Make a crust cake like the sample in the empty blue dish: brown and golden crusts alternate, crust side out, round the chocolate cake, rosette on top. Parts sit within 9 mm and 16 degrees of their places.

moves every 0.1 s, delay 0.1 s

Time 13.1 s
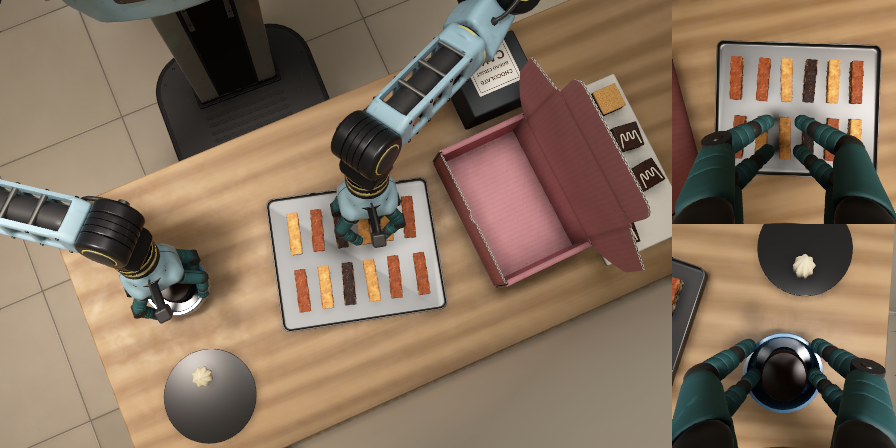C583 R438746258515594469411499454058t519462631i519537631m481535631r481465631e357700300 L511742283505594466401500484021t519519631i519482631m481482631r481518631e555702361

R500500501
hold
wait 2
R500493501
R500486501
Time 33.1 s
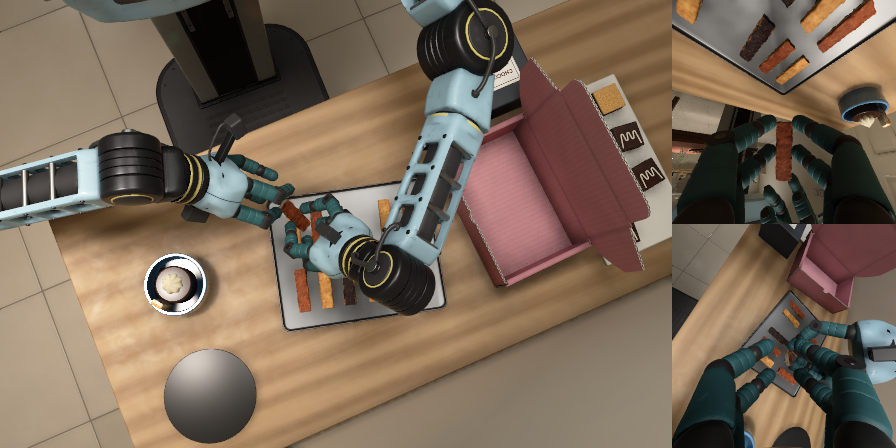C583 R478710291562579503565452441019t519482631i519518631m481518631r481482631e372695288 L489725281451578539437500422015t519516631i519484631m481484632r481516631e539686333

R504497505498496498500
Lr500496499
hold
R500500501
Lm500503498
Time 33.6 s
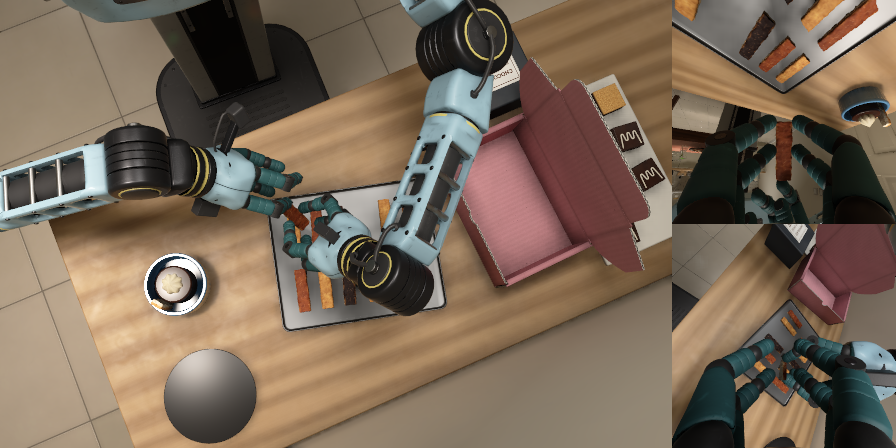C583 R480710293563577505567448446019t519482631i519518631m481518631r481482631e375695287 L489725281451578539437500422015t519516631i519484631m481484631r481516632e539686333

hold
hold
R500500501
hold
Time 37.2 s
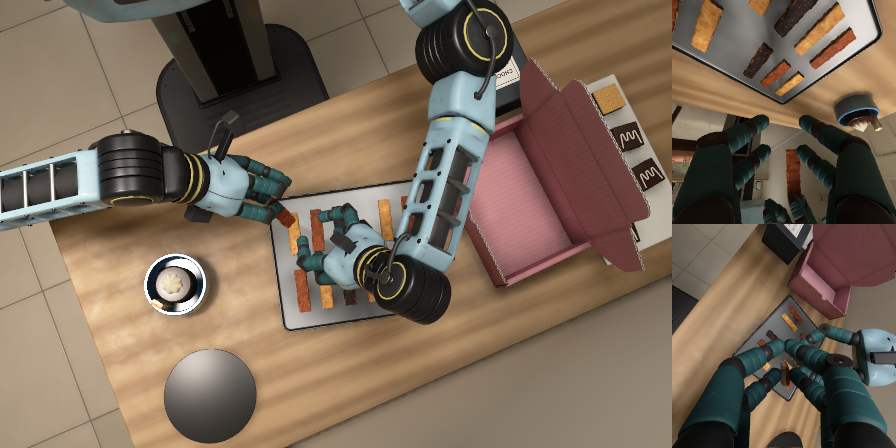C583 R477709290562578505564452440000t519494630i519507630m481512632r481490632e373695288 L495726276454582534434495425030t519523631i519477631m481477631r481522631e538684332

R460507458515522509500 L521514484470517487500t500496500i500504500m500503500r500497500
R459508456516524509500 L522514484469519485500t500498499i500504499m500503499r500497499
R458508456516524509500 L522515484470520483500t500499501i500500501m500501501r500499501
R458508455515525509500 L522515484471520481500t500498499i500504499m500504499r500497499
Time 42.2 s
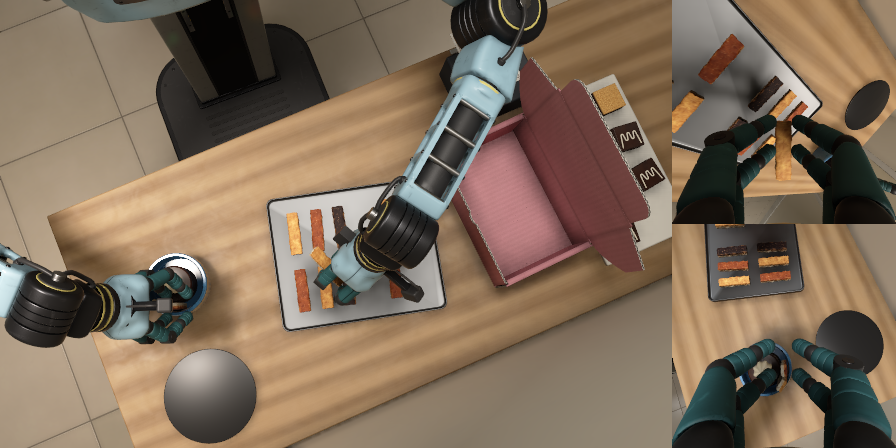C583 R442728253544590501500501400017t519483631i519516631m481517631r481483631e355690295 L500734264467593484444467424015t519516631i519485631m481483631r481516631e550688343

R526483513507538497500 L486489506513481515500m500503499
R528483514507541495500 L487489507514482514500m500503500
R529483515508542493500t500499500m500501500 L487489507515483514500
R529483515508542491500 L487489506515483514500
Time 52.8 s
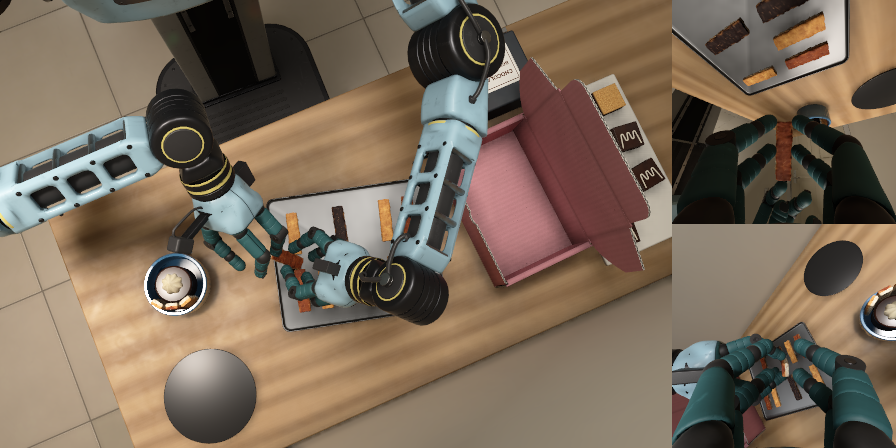C583 R473709269530577444419552528020t519482631i519518631m481518631r481482631e383669278 L487725268441578520468500405015t519516631i519485631m481484632r481516631e536687332

R501503500
R503506499
R506512498 Lm500504498r500496499
R508515498t500505500i500494500m500495500r500505500
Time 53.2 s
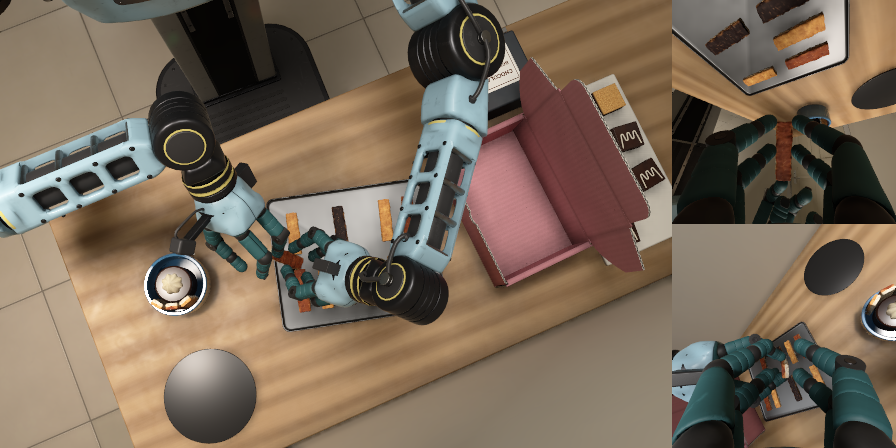C583 R473711269530577444419552528020t519482631i519518631m481518631r481482631e384669278 L487725268441578520468500405015t519516631i519485631m481484632r481516631e536687332

R507513499
R504507500t500505500m500495500r500505500
Rt500505500i500494500m500495500r500505500
Rt500505500i500494500m500495500r500505500
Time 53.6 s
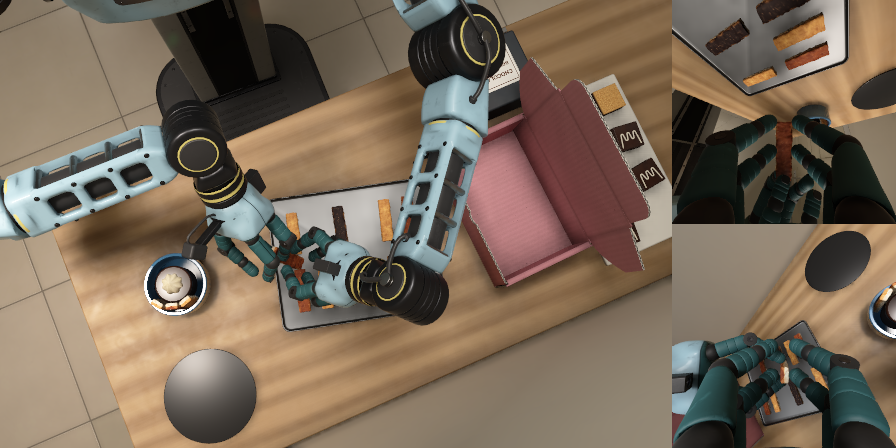C583 R476715268530577444419552528010t519487631i519513631m481513631r481486631e386671278 L487725267441578520468500405015t519516631i519485631m481484631r481516631e536687332

Rt500505500i500494500m500495500r500505500 Lm500503499
R500500501t500505500i500494500m500500499r500500499
Rt500505500m500500499r500500499
Rt500502499i500497498m500494498r500505498
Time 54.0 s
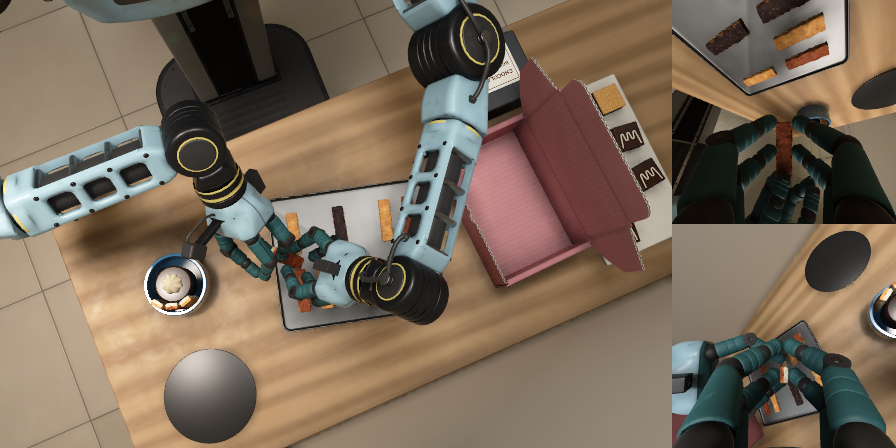C583 R476715268530577444419552528000t519492631i519507632m481512632r481488632e386671278 L487725268441578520468500405015t519516631i519485631m481484631r481516631e536687332

Rt500504497i500492495m500489496r500511496
Rt500501498i500495497m500492498r500507498
Ri500496498r500507498
Lt500506500i500493500m500497499r500502499
R500498501 L500498501t500507500i500492500m500494499r500504499
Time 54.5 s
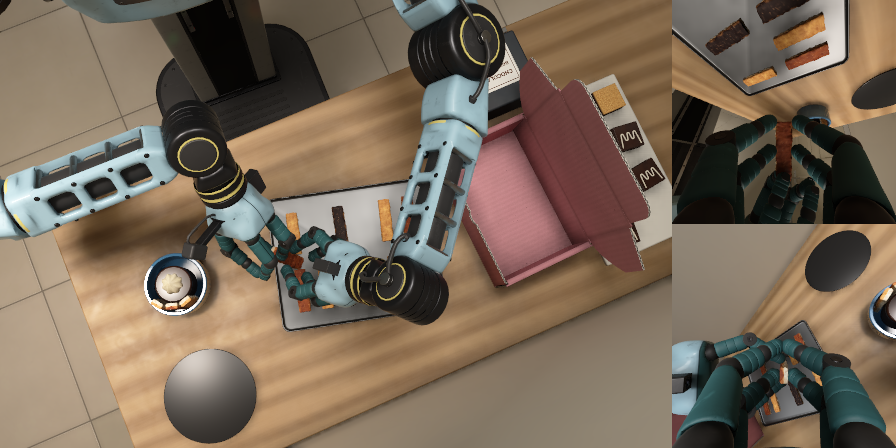C583 R476715268530577444419552528000t519492630i519505630m481511631r481489631e386671278 L487725268441578520468500405015t519516631i519485631m481484631r481516631e536687332

R499497501 L501497501m500493500r500506499
R497492502 L505497500r500505500
R494488502e495491500 L510498499r500504501
R491485503500500501500 L515499498498501499500
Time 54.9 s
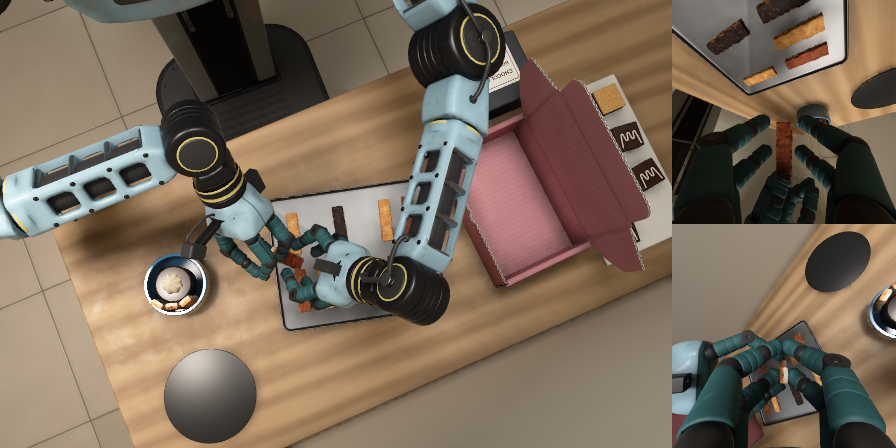C583 R475714268530577444419552528000t519492630i519505630m481511632r481489631e386671278 L488725267441578520468500405029t519523631i519477631m481478631r481521630e536686332

R488486502500500502500 L519502499495503498500
R484491498501499506500 L522506505487510494500
R479498492502498511500 L523509512478517490500i500501500r500499500
R475504489503498514500 L524512518471523485500t500497499i500506498m500505499r500494498
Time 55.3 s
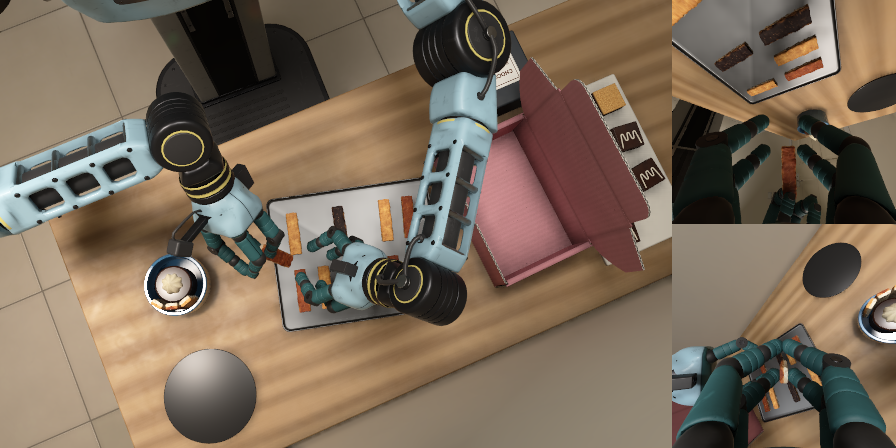C583 R471710268528578444418550528000t519492630i519505630m481511632r481489631e383667278 L494725267443580518464495407030t519523631i519477631m481477631r481523631e538685333

R473506487504498516500 L525514522468527482500t500497500i500503500m500503500r500497500
R473507487504497516500 L526514522469530480500t500497499i500505499m500504499r500495499
R472508486504497517500 L526515523471532478500t500499501i500500501m500501501r500500501
R472508485504497517500 L525514522474532476500t500498499i500504499m500504499r500496499
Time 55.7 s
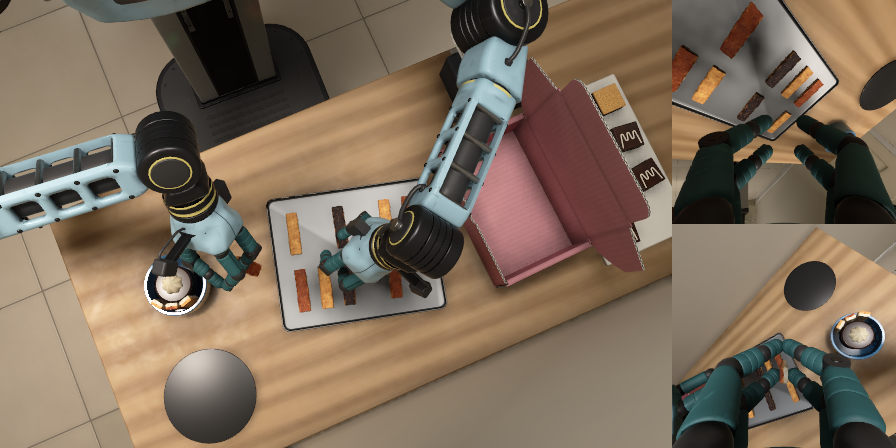C583 R462712264515584448410533527000t519492630i519505630m481511632r481489631e378666279 L503730272463593499435474429023t519520631i519481631m481480630r481519631e551687344

R472508485504497517500 L525515522476532475500t500500501i500499501m500499501r500501501
R472507486505497516500 L524515522479532473500
R474507487505497515500 L524515521481530473500m500498501
R479507490504498512500 L518512516486524478500
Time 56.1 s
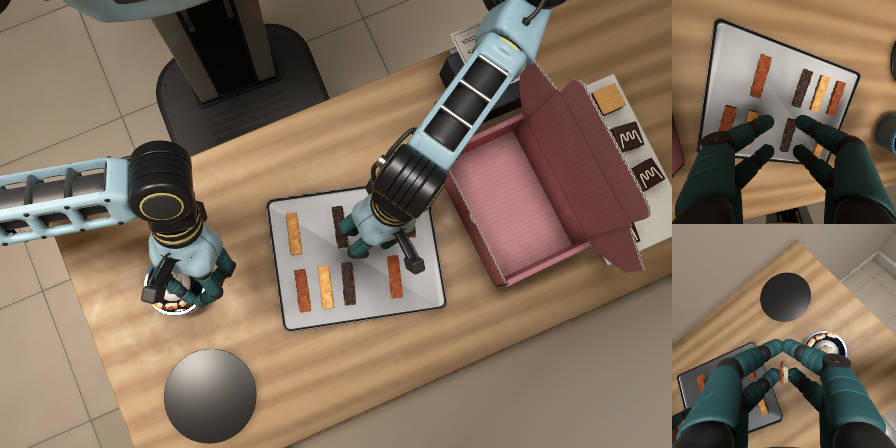C583 R452715259500589454404513524000t519492630i519505630m481511632r481489631e376664280 L513736279488597479407481468022t519520631i519481631m481481631r481519631e561686356

R486507493502499508500 L512510511492516485500i500499500r500501500
R493508497 L506510506496508492500
R497509499500500502500 L503510503
R499507500 L500508501
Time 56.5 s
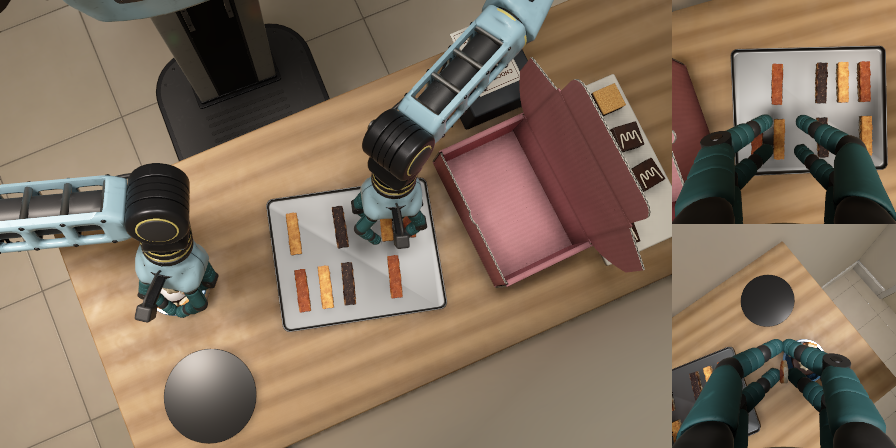C583 R446717256491590457403501523000t519492630i519505630m481511632r481489631e375665280 L519740283502594466400499492023t519520631i519480631m481480631r481520631e564685362

R499504501
L499501501
hold
hold
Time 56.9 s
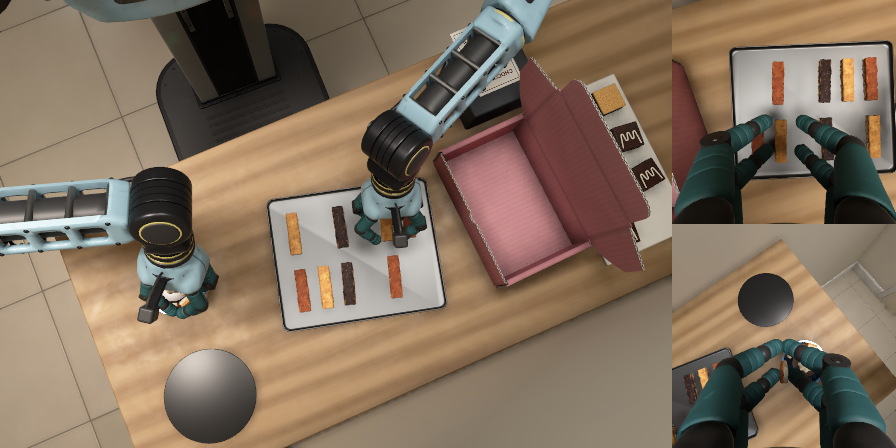C583 R446720255490590457403500523000t519492630i519505630m481511632r481489631e375665280 L519742283502594466400500492024t519520631i519480631m481480631r481520631e564686363

hold
R500500501 L500502501t500501500i500499500m500499500r500501500
R500501501 L500507501
R499507501 L501515502
R499514502 L501522503500499499500
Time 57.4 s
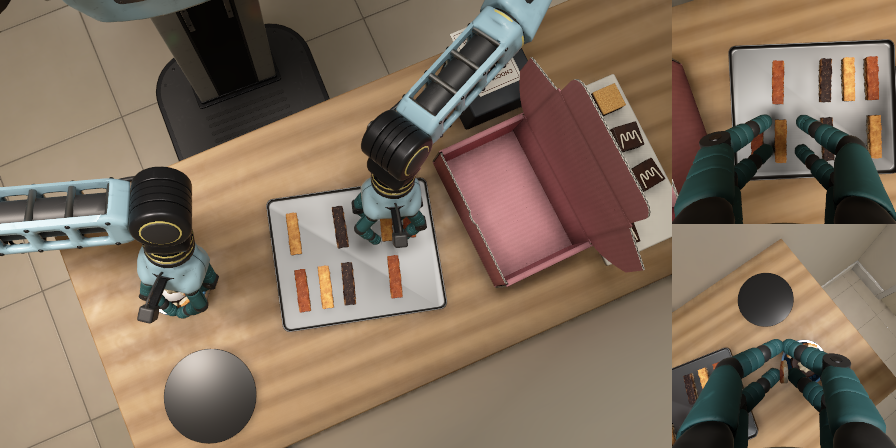C583 R446720255490590457403500523000t519492630i519505630m481511632r481489631e375665280 L519743283502594466400500492025t519520631i519479631m481479631r481520631e564687363

R499521502 L500525503
R499523502 L500523502
R497519501 L499515501500500500500
R496513501 Lt500499500i500501500m500501500r500499500
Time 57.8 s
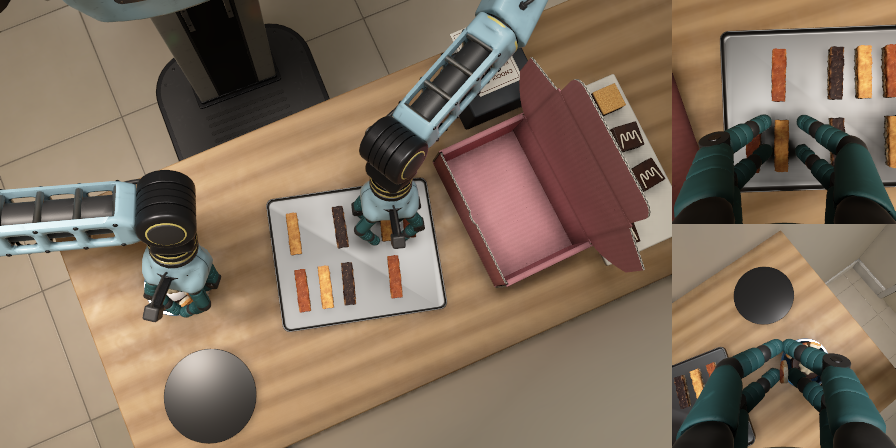C583 R446726256490590457403500523000t519492630i519505630m481511632r481489631e375668280 L519751283503594466400500491025t519521631i519479631m481479631r481521631e563689363

R495508502
R496507502 L499500501
R497507502 L499501501
R498509501 L500503501
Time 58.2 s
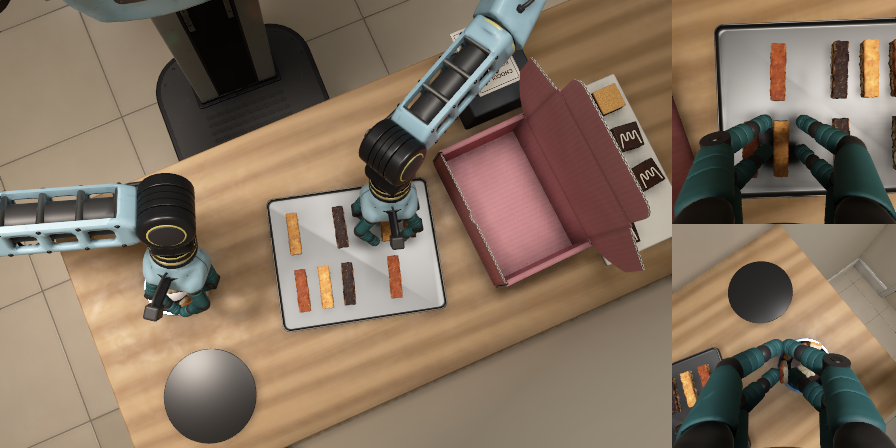C583 R444730256490590457403500523000t519492630i519505630m481511632r481489631e374670280 L519753283503594466400500491024t519520631i519480631m481480631r481520631e563690363

R499513501 L500504501
R499517501 L500505501
R500519501
R500518501e505503499 Lt500498500i500502500m500502500r500498500
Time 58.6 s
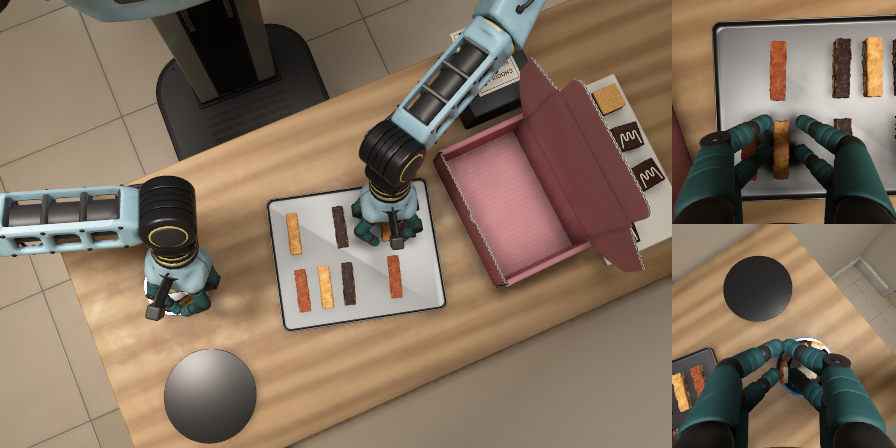C583 R444734256490590457403500523000t519492630i519505630m481511632r481489631e374672280 L519754283503594466400500491024t519520631i519480631m481480631r481520631e562691363

R500513501e504501499 Lt500496499i500506498m500506498r500494498
R500507501e501502500 Lt500493497i500511496m500511496r500489496
Re501501500 Lt500493498i500511497m500511497r500489497
hold
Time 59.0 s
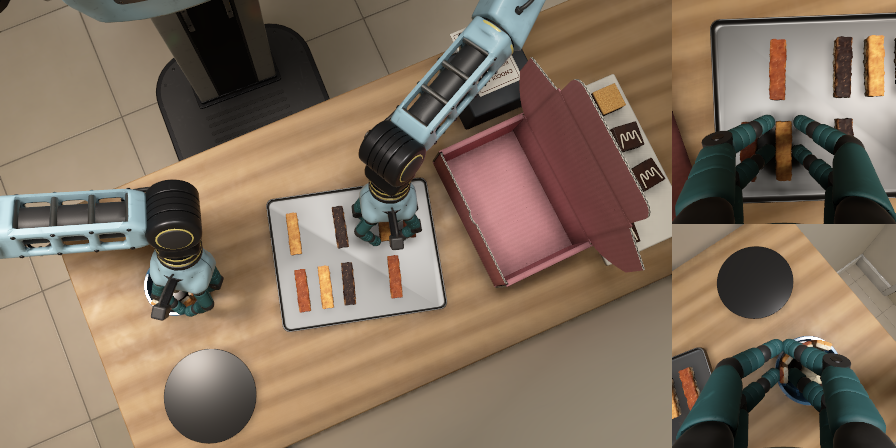C583 R444740256490590457403500523000t519492630i519505630m481511632r481489631e375673280 L519755284503594466400500491015t519516630i519485630m481484630r481516630e562691363

Rt500499500i500500499m500496498r500504498 Li500504499m500508498r500492498
Rt500495500i500507500m500502499r500499499
Rt500492501i500511501m500505500r500495500 L499499500t500504502i500492503m500500501r500501501
Rt500493501m500506500r500495500 Li500492503
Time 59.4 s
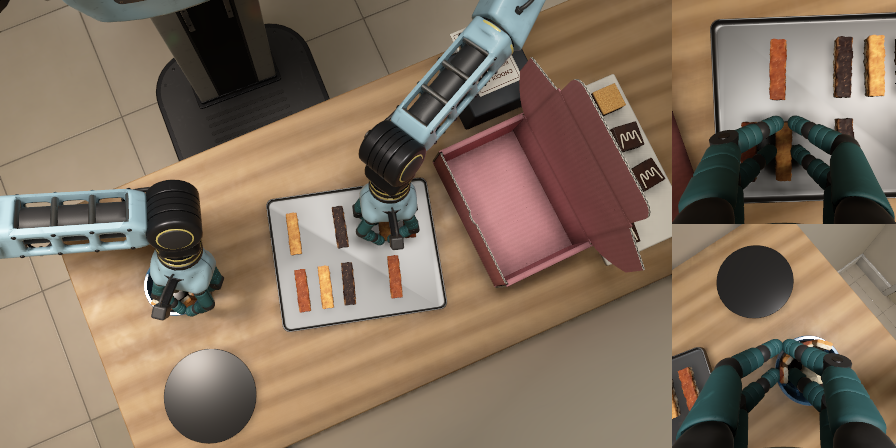C583 R444740256490590457403500523000t519491630i519507630m481511631r481488631e375673280 L519755284503594466400500491003t519511629i519492628m481484630r481515630e562691363

hold
Rt500498500m500502500 L500499501
Lr500499500
L500498501
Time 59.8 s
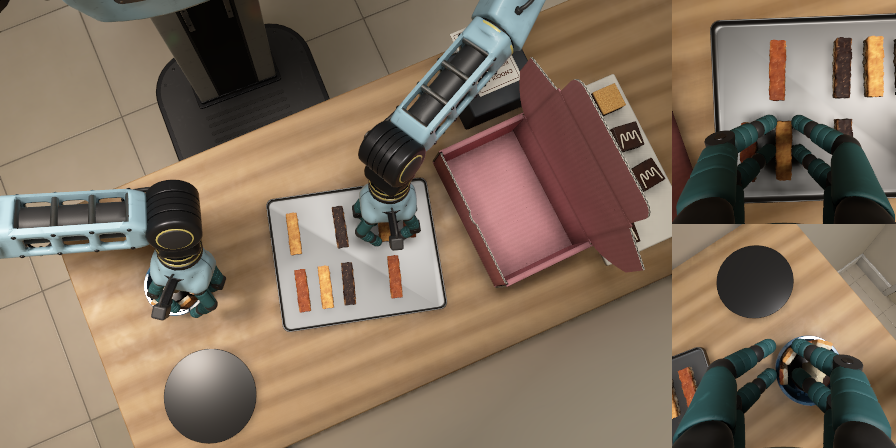C583 R444740256490590457403500523016t519484631i519516631m481517632r481484631e375673280 L519755283503594466400500491014t519515631i519485631m481483632r481517631e562691363

L499488501
L498477501500499501500r500498500
R499494501 L494470498501495505500m500502499
R499488501 L488469495503489510500
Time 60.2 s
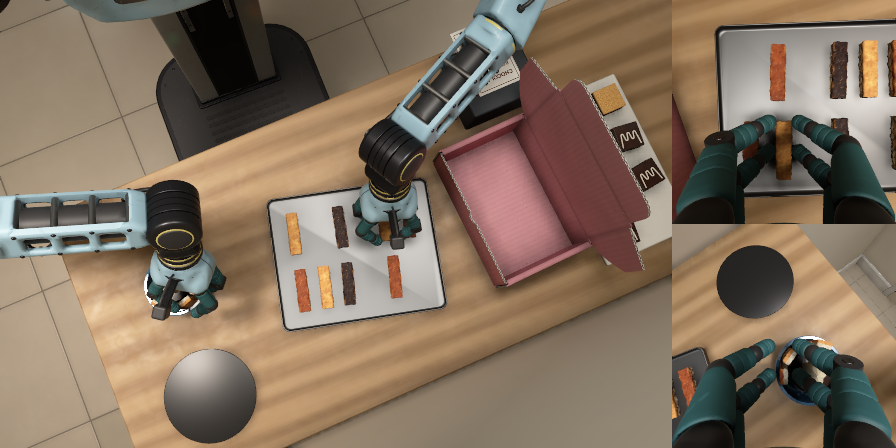C583 R444740256490590457403500523017t519484631i519516631m481517631r481483631e375673280 L519751283503594466400500491015t519515631i519484631m481483632r481517632e563690363

R499476501 L478472491506479519500r500498499
R500468501 L469476487509470526500
R503468502500499498500 L463478484513464530500
R507474504500497494500 L461479483516462530500
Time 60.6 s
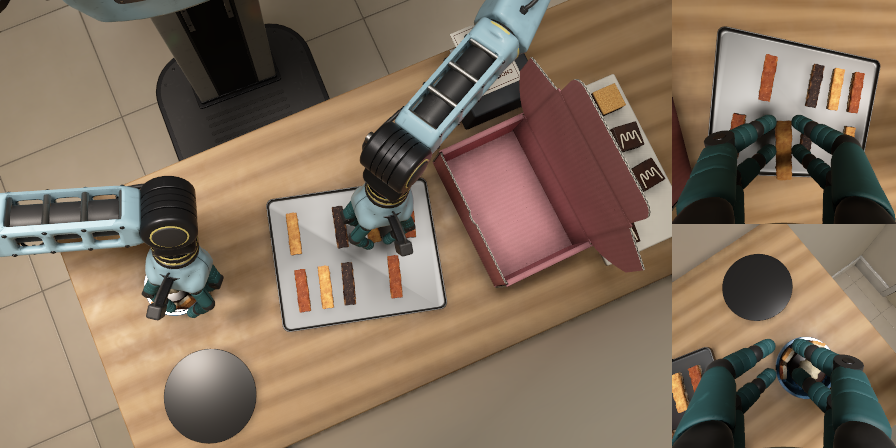C583 R444733256490590457403500523017t519484631i519516631m481517631r481483631e374670280 L512742281492596472406483469015t519515631i519484631m481484631r481517632e561689359

R515476508500494487500 L460479484519462530500m500502499r500498499
R522474511500492481500t500498500i500502500m500501500r500499500 L460480484521462529500
R528471514499490477500 L460480484524463527500r500497499
R531469515498489476500 L461480484526463526500
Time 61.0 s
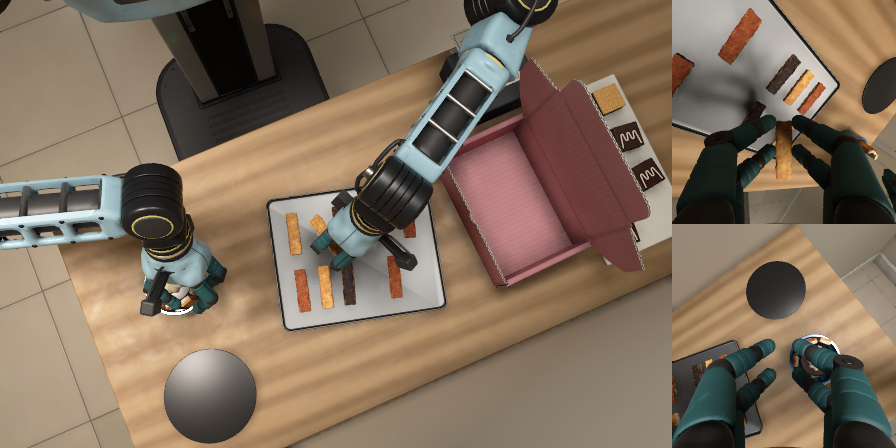C583 R449724258504590457402513517017t519483631i519517631m481517631r481483631e371668281 L498735275467593484441467427015t519515631i519484631m481484631r481516631e554692350

R531470514497489475500 L461480484528465524500
R530471513497489476500 L464482485528468522500m500503499
R523478511498491481500 L471485488523475517500
R516484508498494486500 L481490493516483512500
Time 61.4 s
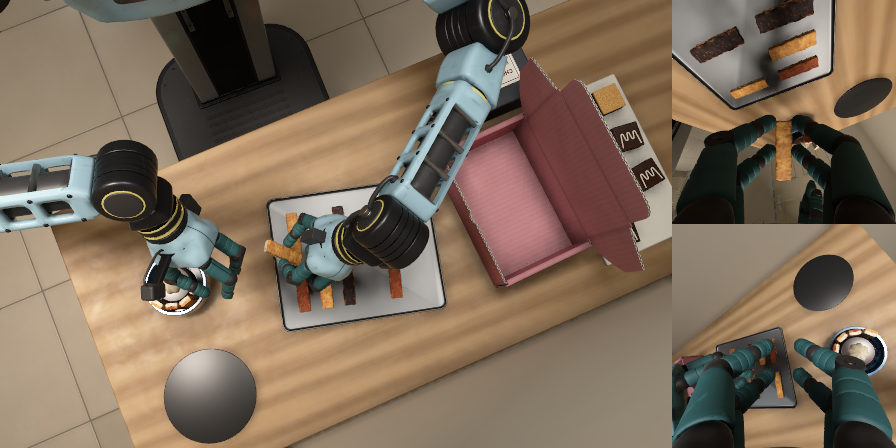C583 R461713262535583456409541504020t519482631i519518631m481518632r481482631e365668283 L484728270445584496486486402015t519515631i519484631m481484631r481516631e545693342

L490494497508491506500m500503500
R504496503
R501499502 Lr500497499
L500500502500500500500
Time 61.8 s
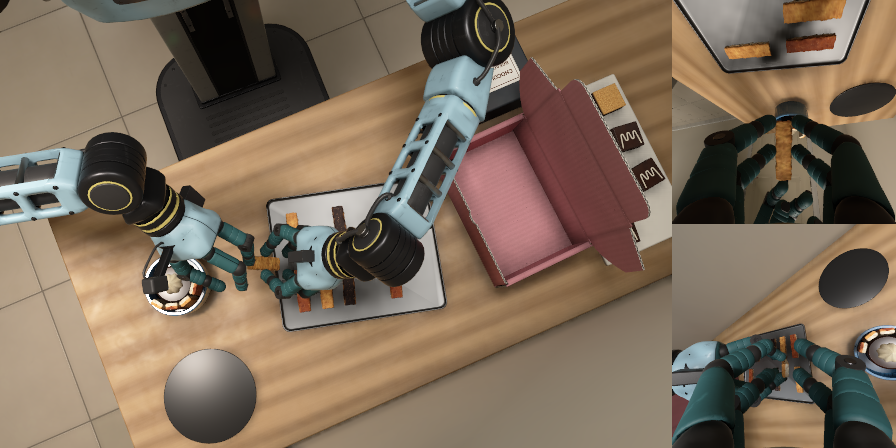C583 R465709264547577457414551498020t519482631i519518631m481518632r481482631e363668285 L479725268437578499502500400015t519515631i519484631m481484631r481516631e542694339

hold
Lm500503499
R501503501
R503507502
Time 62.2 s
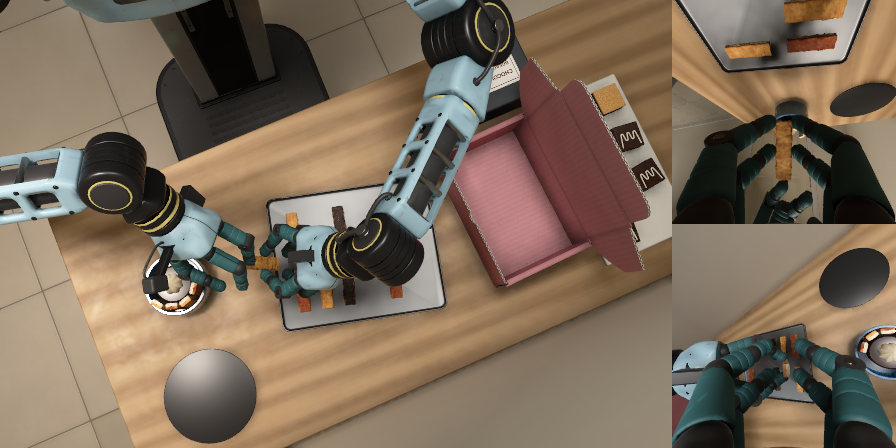C583 R465709264547577457414551498020t519482631i519518631m481518632r481482631e363668285 L478725268437578499502500400015t519515631i519484631m481484632r481516631e542694339

R507513502 L501499501
R509515502t500505500i500494500m500494500r500506500 Lm500504498
R508512501 Lr500496499
R505507502t500505500i500494500m500494500
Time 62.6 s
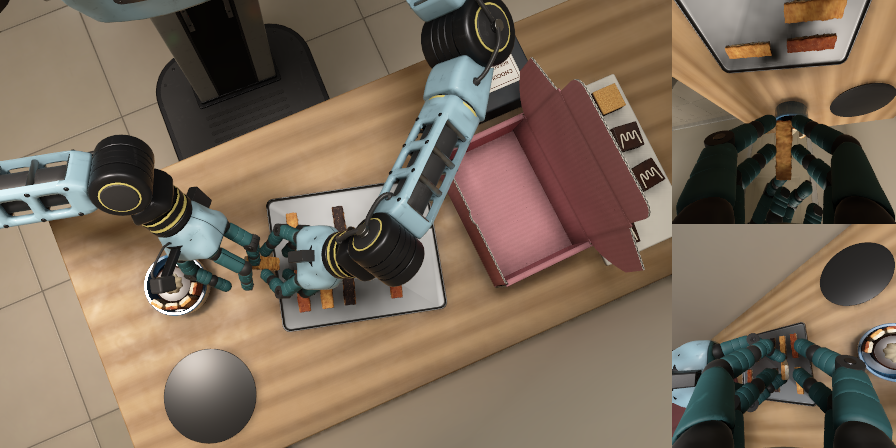C583 R467713264547577457414551499019t519482631i519518631m481517632r481483631e365670284 L479725268437578499502500400015t519515631i519484631m481484631r481516631e542694339

Rt500505500i500494500m500494500r500506500
Rt500505500i500494500m500494500r500506500
R500500501t500505500i500494499m500499499r500501499
Rt500505500i500494500r500500499
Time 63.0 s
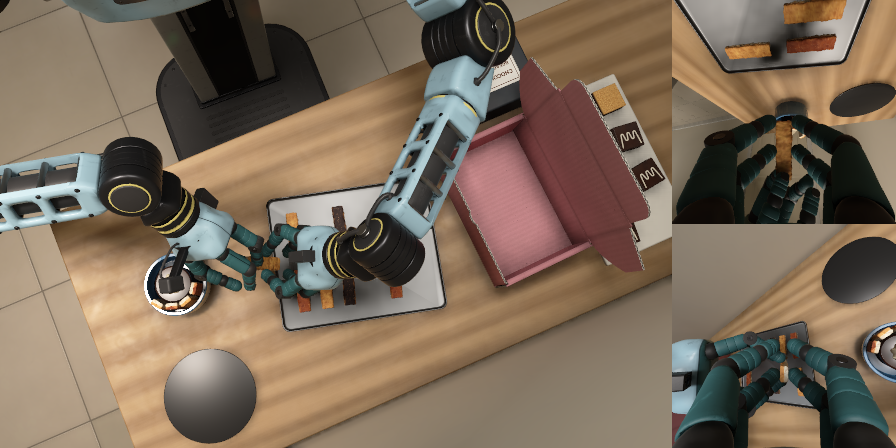C583 R468715264547577457414551498005t519489631i519510632m481512632r481488632e366671283 L479725268437578499502500400015t519515631i519484631m481484631r481516631e542694339

Rt500505500 Lm500503499
Rt500501499i500497499m500493498r500506498
Rt500504497i500493496m500488496r500512496
Rt500501498i500496497m500492498r500508498
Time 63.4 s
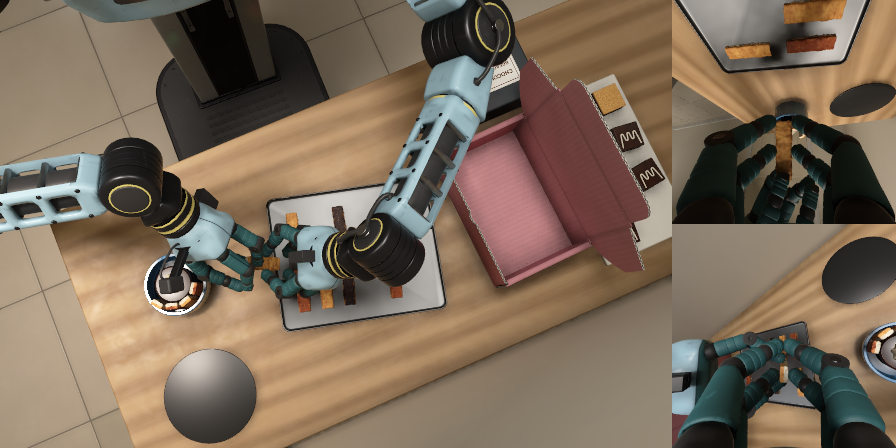C583 R468715264547577457414551498000t519493631i519506632m481511631r481488631e366671283 L479725268437578499502500400015t519515631i519484631m481484631r481516631e542694339

hold
Lt500506500i500494500m500497500r500502499
R500498501 L500499501t500508500i500493500m500494500r500505499
R499497501 L500498501m500493500r500506499
R497492501 L504497501i500496500r500505500
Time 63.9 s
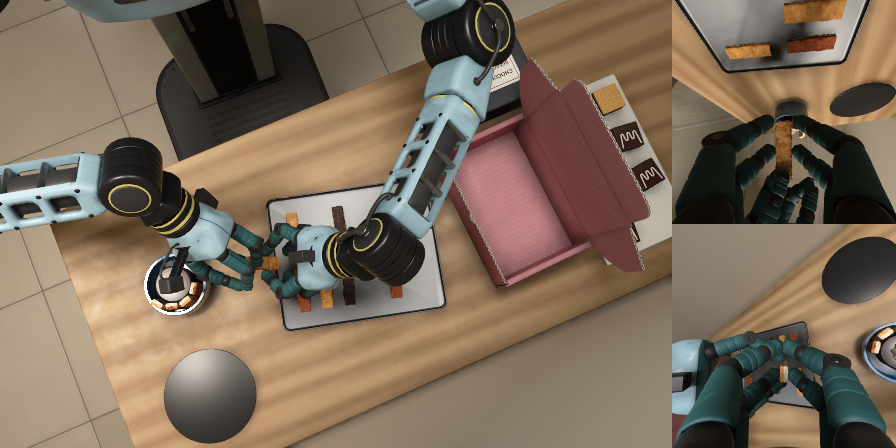C583 R468715264547577457414551498000t519492630i519506630m481511632r481489632e366671283 L479725268437578499502500400023t519520631i519481631m481482631r481518631e542694339

R494488501 L510497502
R492485501 L515499502498502499500r500502501
R489485501499498502500 L517502501496504497500
R487491501498496506500e492490503 L513505498489510492500
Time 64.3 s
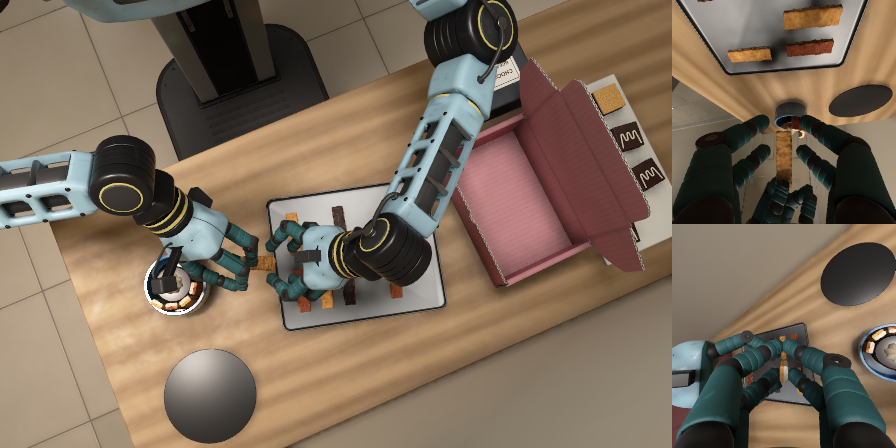C583 R466712264547577457414551498000t519492630i519506630m481511632r481489632e364670284 L481724268438578499501500400030t519523631i519477631m481477631r481522631e543693339

R484498499497493511500e496490502 L507508495482517487500t500499500
R483504499496491514500e497491501 L502510492477524482500t500496499i500506499m500505499r500494499
R482507499496490516500 L500512491475528479500t500497500i500503500m500503500r500497500
R482507498495489517500 L500512491475530477500t500497499i500505499m500505499r500495499
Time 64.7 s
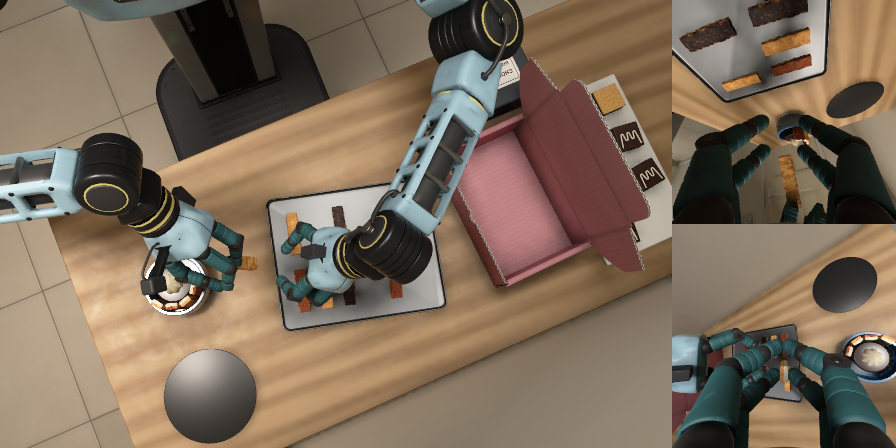C583 R461710264542580458410542491000t519492630i519506630m481511632r481489632e362666285 L485727266447585494483483403029t519522631i519477631m481477631r481523631e543691339

R482508499496489517500 L500512491476531476500t500501500i500499500m500499500r500500501
R482507499496489517500 L500512491479532475500t500500501i500499500m500500501r500501500
R482508499497489517500 L500512491481532474500t500500501i500499501m500499501
R482508499497488517500 L499512491483533473500
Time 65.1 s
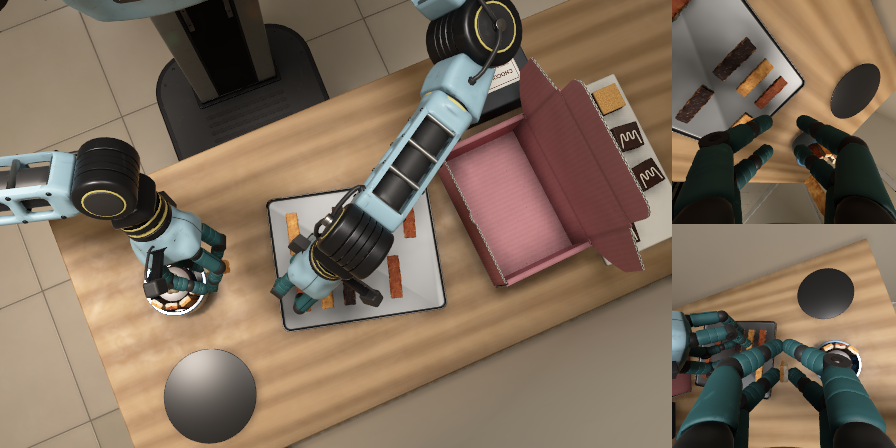C583 R454713263531586458405522477000t519492630i519506630m481511632r481489632e361665285 L485732262469593483442467425024t519521631i519480631m481480631r481520631e542688337

R483507499498489516500 L500512491485533473500
R486506499498491512500 L500512491487532472500
R491505500499494508500 L500512492490530473500
R496505501 L500510494493524478500
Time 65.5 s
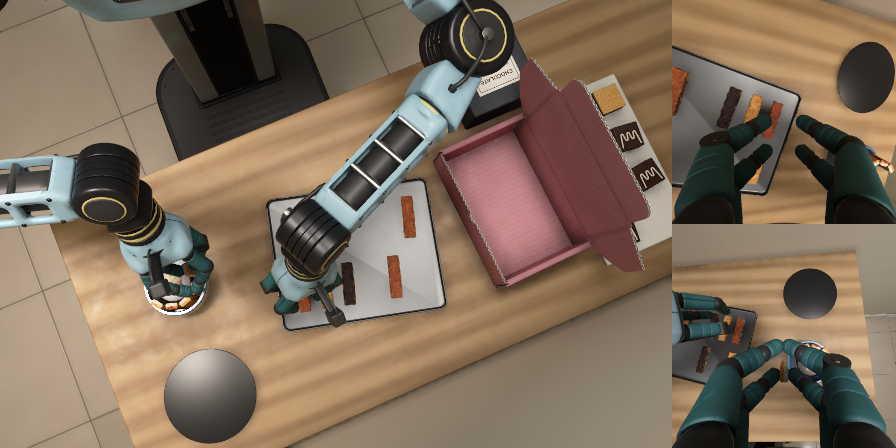C583 R448716262520589460407504464000t519492630i519506630m481511632r481489632e361664285 L486737258491596473410481461024t519520631i519480631m481479631r481521631e539685333

R499506502500499502500 L500508496496516484500
R500506502 L500508498498508492500
R501506501 L500509500499503497500
R501504501 L500507501
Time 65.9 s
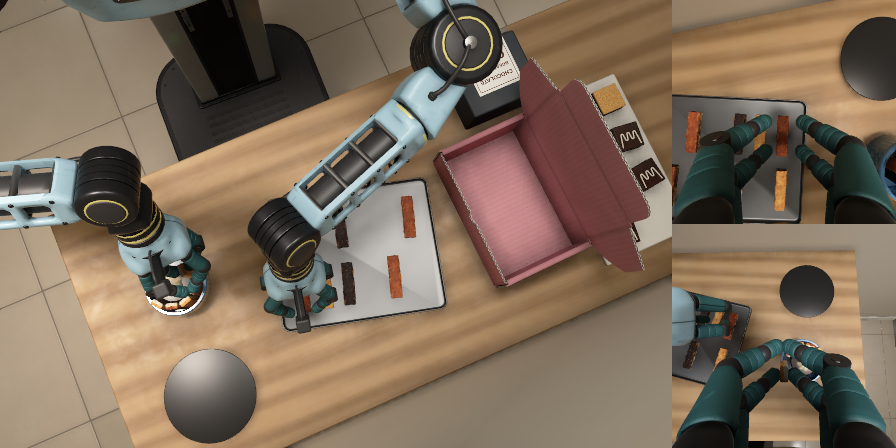C583 R447718262517590460408500461000t519492630i519506630m481511632r481489632e361664285 L486740256505594467401500484024t519520631i519480631m481479631r481521631e535683330

L500505502
hold
hold
hold
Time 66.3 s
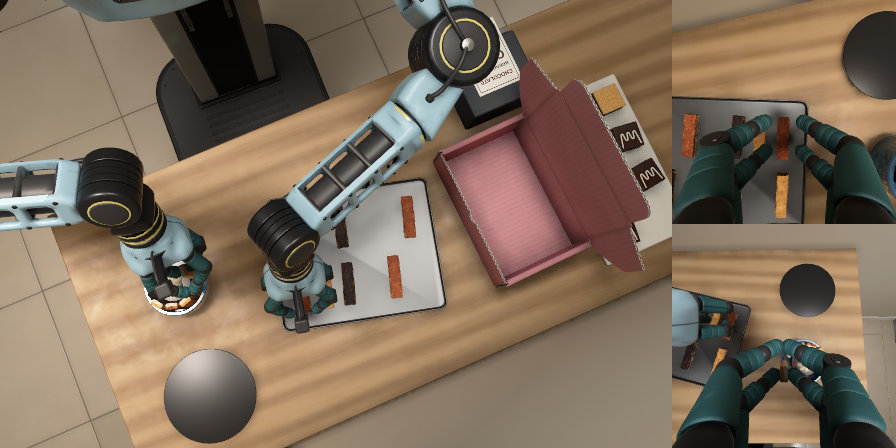C583 R447720262517590460408500461000t519492630i519506630m481511632r481489632e361665285 L486742255505594466401500484024t519520631i519480631m481479631r481521631e535684330

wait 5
L501502501500501500500t500501500
R501501501 L501506500499502500500
R501507501 L501514500499503500500
R501514501 L501520500
R501521501 L500524500500502500500
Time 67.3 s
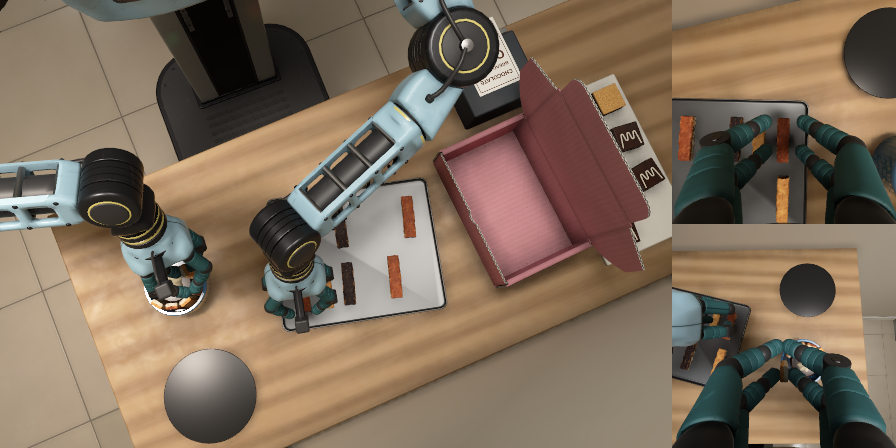C583 R447720262517590460408500461000t519492630i519506630m481511632r481489632e362665285 L486745255504594466401500486025t519521631i519480631m481479631r481521631e535685331

R500523501499500500500 L500525500
R499519501 L500521501
R497512501 L501514501
R497507500
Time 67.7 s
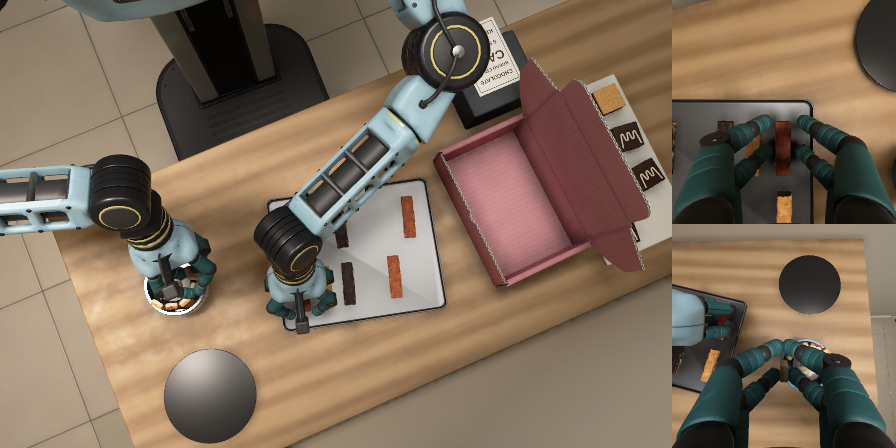C583 R447728262517590459408500461000t519492630i519506630m481511632r481489632e362668285 L486753255504594466401500488025t519521631i519480631m481479631r481521631e533688331

R497507500 Lt500495500i500504500m500505500r500495500
R498508500
R499509501 Lt500498499i500503499m500502499r500499500
R500512501 Lt500495498i500508497m500508497r500494498
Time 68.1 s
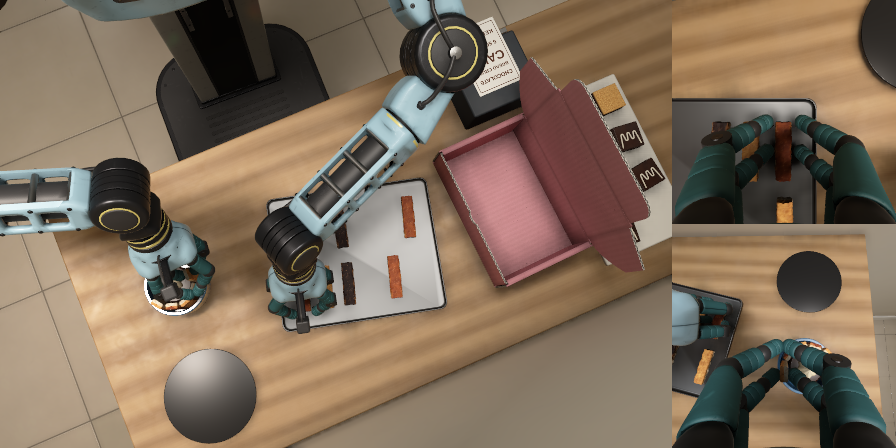C583 R446731262517590459408500461000t519492630i519506630m481511632r481489632e361669286 L486755255504594466401500488019t519518631i519482631m481482631r481518631e533689331

R500516501 Lt500499500i500501500m500502500r500499500
R500519501e505504498
R500518501e504503498 L500498502m500500501
R501513501e504502498 L500492502r500498500
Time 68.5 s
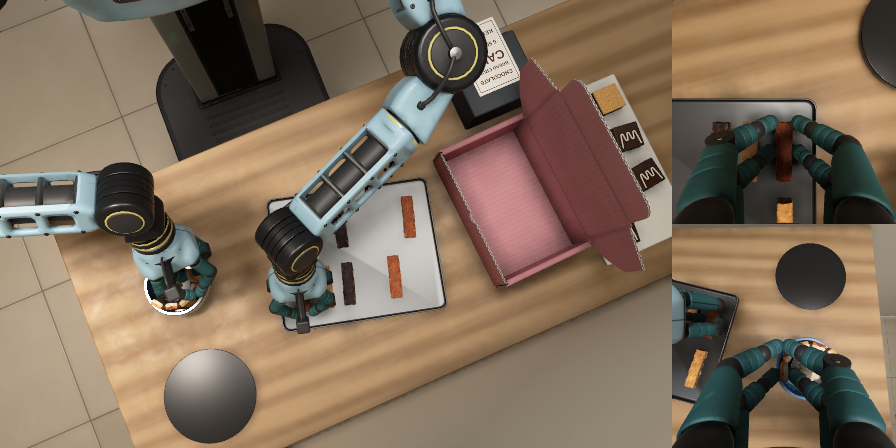C583 R446736262517590459408500461000t519492630i519506630m481511632r481489632e362671285 L486755255504594466401500488014t519515631i519485631m481484631r481517631e533689331

R501507502e504503499 L501483501r500498500
Re502504500 L500474502500498502500
L499469503501495505500r500498500
Rt500499500i500500499m500496498r500504498 L499472506503487511500
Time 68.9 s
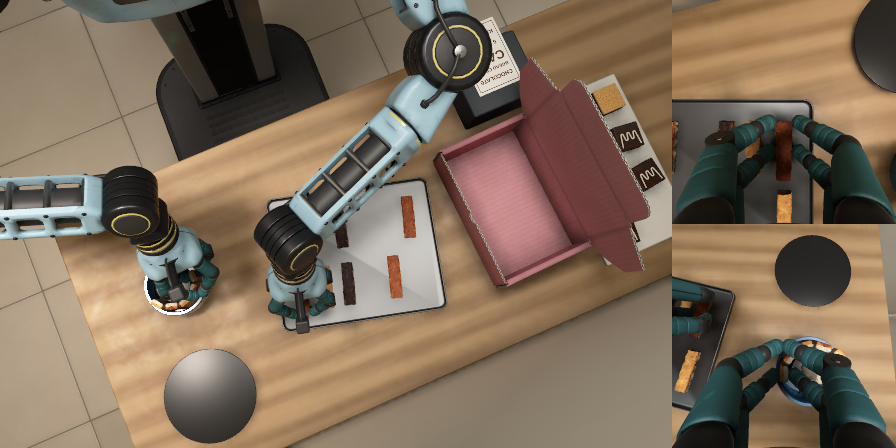C583 R446740262517590459408500461000t519492630i519506630m481511632r481489632e362672285 L486750255504594466401499487015t519516631i519484631m481483632r481517631e534688331

Rt500495501i500506501m500501499r500499499 L497477508505480517500m500502500r500498500
Rt500492501i500510501m500505499r500495499 L497482509508475522500
Rt500493501i500510501m500505500 L496484510509473524500m500502499r500498499
R500494501t500495500m500505500r500495500 L497485510511472524500
